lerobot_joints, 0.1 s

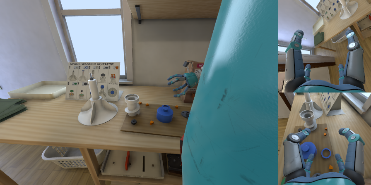R joints -28 26 55 104 -89 78 -108, 238 -595 167, 81 26 -52, -13 -79 -60, 95, tips 0 -54 124, 54 0 124, 0 54 124, -54 0 124. L joints 0 100 22 143 -94 38 -69, 382 254 458, 70 -53 -48, -66 -74 -15, 126, tips 0 73 123, 73 0 123, 0 -73 123, -73 0 123. Torso joints 544. Base. Head -57 26. Camera 126 -77 370, 50 -75 -43, -83 -55 0
{"right_j1.pos": -27.5, "right_j2.pos": 26.1, "right_j3.pos": 55.3, "right_j4.pos": 103.7, "right_j5.pos": -88.9, "right_j6.pos": 78.3, "right_j7.pos": -107.9, "right_grip.pos": 76, "right_thumb_x.pos": 0.0, "right_thumb_y.pos": -54.5, "right_thumb_z.pos": 123.5, "right_index_x.pos": 54.4, "right_index_y.pos": 0.0, "right_index_z.pos": 123.5, "right_middle_x.pos": 0.0, "right_middle_y.pos": 54.4, "right_middle_z.pos": 123.6, "right_ring_x.pos": -54.4, "right_ring_y.pos": 0.0, "right_ring_z.pos": 123.6, "left_j1.pos": 0.0, "left_j2.pos": 100.2, "left_j3.pos": 21.6, "left_j4.pos": 142.7, "left_j5.pos": -93.9, "left_j6.pos": 37.7, "left_j7.pos": -68.9, "left_grip.pos": 100, "left_thumb_x.pos": 0.0, "left_thumb_y.pos": 72.7, "left_thumb_z.pos": 123.1, "left_index_x.pos": 72.8, "left_index_y.pos": 0.0, "left_index_z.pos": 123.1, "left_middle_x.pos": 0.0, "left_middle_y.pos": -72.8, "left_middle_z.pos": 123.1, "left_ring_x.pos": -72.8, "left_ring_y.pos": 0.0, "left_ring_z.pos": 123.1, "t1.pos": 543.8, "forward.pos": 0.0, "left.pos": 0.0, "turn_left.pos": 0.0, "pan.pos": -56.6, "tilt.pos": 25.7}

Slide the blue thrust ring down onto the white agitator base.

{"right_j1.pos": -25.3, "right_j2.pos": 26.2, "right_j3.pos": 53.0, "right_j4.pos": 97.9, "right_j5.pos": -90.4, "right_j6.pos": 76.8, "right_j7.pos": -112.6, "right_grip.pos": 76, "right_thumb_x.pos": 0.0, "right_thumb_y.pos": -54.3, "right_thumb_z.pos": 123.5, "right_index_x.pos": 54.7, "right_index_y.pos": 0.0, "right_index_z.pos": 123.5, "right_middle_x.pos": 0.0, "right_middle_y.pos": 54.7, "right_middle_z.pos": 123.5, "right_ring_x.pos": -54.7, "right_ring_y.pos": 0.0, "right_ring_z.pos": 123.5, "left_j1.pos": 0.1, "left_j2.pos": 100.4, "left_j3.pos": 21.5, "left_j4.pos": 142.7, "left_j5.pos": -93.9, "left_j6.pos": 37.5, "left_j7.pos": -68.8, "left_grip.pos": 100, "left_thumb_x.pos": 0.0, "left_thumb_y.pos": 72.7, "left_thumb_z.pos": 123.1, "left_index_x.pos": 72.8, "left_index_y.pos": 0.0, "left_index_z.pos": 123.1, "left_middle_x.pos": 0.0, "left_middle_y.pos": -72.8, "left_middle_z.pos": 123.1, "left_ring_x.pos": -72.8, "left_ring_y.pos": 0.0, "left_ring_z.pos": 123.1, "t1.pos": 543.8, "forward.pos": 0.0, "left.pos": 0.0, "turn_left.pos": 0.0, "pan.pos": -56.5, "tilt.pos": 25.7}
